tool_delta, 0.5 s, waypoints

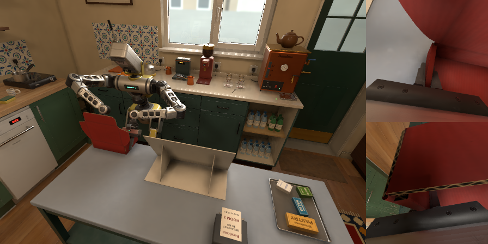R -536 746 907, -19 81 -56, 97 7 -24, 12. L -317 747 850, -14 83 -54, -96 1 27, 9. Base. Camera 800, 1 54 84, 100 -3 0

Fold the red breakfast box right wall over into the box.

R518498527505500499498 L497499504500501501491 B500500500
